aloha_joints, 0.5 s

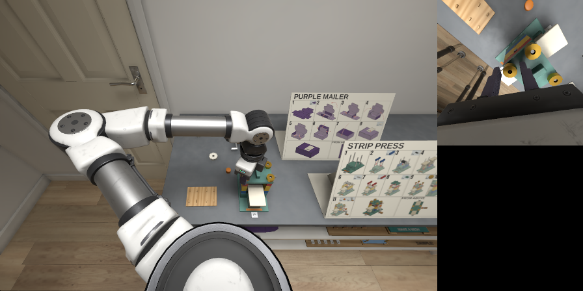R joints -53 98 90 139 84 84 -146, 545 -92 158, -1 0 -100, 87 -50 0, 37. Torso joints 685. Base. Head 0 50. Camera 247 0 672, 64 0 -77, 0 -100 0
[-0.921, 1.704, 1.568, 2.420, 1.475, 1.472, -2.540, 0.34, 0.685, 0.000, 0.000, 0.000, 0.001, 0.874]

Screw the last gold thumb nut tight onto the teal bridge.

[-0.920, 1.699, 1.566, 2.420, 1.476, 1.479, -2.344, 0.17, 0.685, 0.000, 0.000, 0.000, 0.001, 0.873]
